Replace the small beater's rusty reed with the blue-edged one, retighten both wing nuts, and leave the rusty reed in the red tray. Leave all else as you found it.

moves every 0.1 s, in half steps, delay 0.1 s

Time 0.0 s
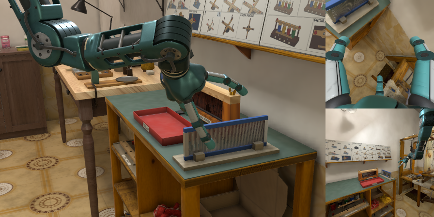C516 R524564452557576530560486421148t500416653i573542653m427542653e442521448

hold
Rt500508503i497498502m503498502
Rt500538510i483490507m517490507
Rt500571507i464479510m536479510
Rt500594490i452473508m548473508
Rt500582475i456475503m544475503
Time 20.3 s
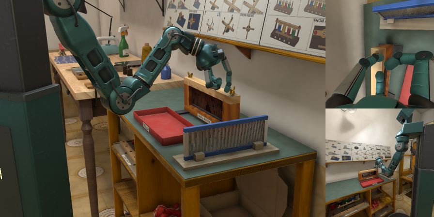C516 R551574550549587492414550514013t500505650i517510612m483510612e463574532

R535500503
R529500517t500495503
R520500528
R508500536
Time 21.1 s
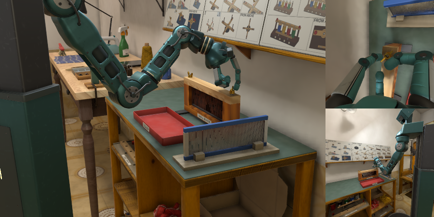C516 R556574559549587492414550514010t500500653i517510612m483510612e467571537

R470498497
R483498496
R499496499
R506496500
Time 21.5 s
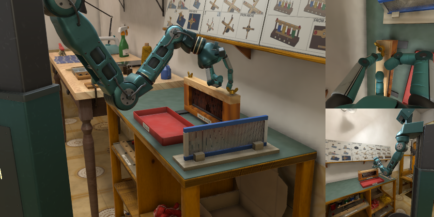C516 R552574559549587492415550514010t500500653i517510612m483510612e464572537

hold
hold
hold
R498478504
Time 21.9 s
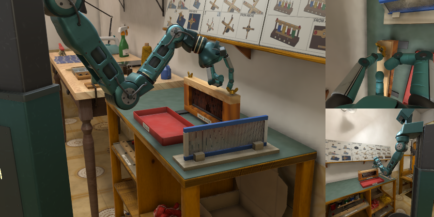C516 R552573559549587492414550514010t500500653i517510612m483510612e465572537

R495460513500498500500
R485468543500490500500
R475486574500484500500
R466498596500480500500
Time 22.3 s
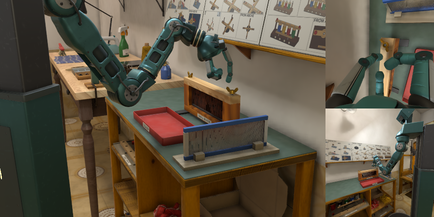C516 R549567567550587495414550509010t500500653i517510612m483510612e466570541

R463502604500478500500
R460502607500476500500
R460500607500476500500
R457502604501476501500
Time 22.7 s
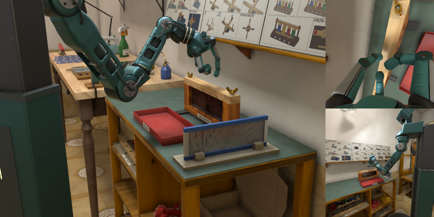C516 R542568588550587502414550496010t500500653i517510612m483510612e462568550

R454502601501476501500
R450502602501476499500
R449500601501476499500
R449500595501478501500
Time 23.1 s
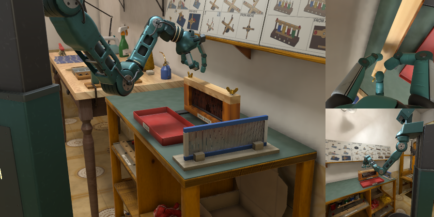C516 R532568610549586511416550481010t500500653i517510612m483510612e458565557

R451502588501478501500
R460502569500482500500
R472500547500488500500
R488498525
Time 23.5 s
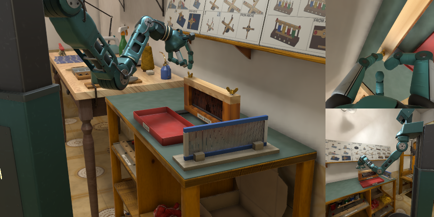C516 R522568629547587518419550468010t500500653i517510612m483510612e455562563

hold
hold
hold
hold
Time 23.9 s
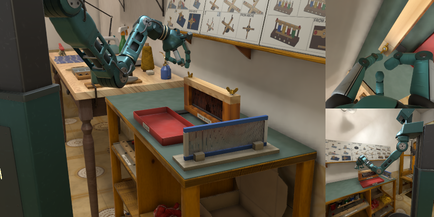C516 R522568630546587518419550468010t500500653i517510612m483510612e455562564

R513506499
R525514501
R532518503
R530520503
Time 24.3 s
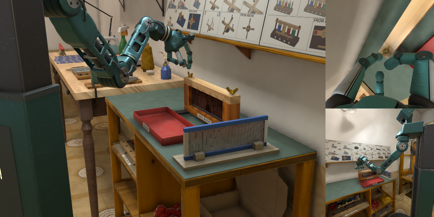C516 R525570630546587518419550468010t500500653i517510612m483510612e457561563

R518522502
R506524503
R495516507
R488504511
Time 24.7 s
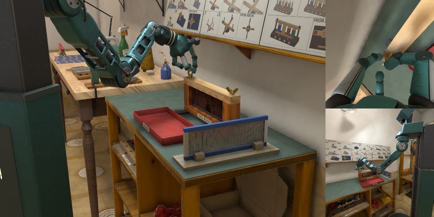C516 R528575630546587518419550468010t500500653i517510612m483510612e457561563

R474500510
R464500503
R465500491
R471500480
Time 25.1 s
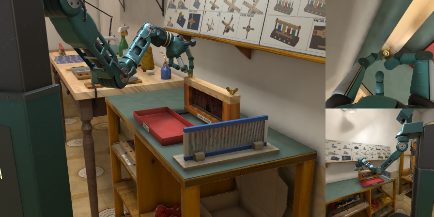C516 R523575632546587518420550468012t500497654i517510612m483510612e454563562

R483500469t500504498
R495500464t500505497
R510498464500500500500
R524498467t500504498
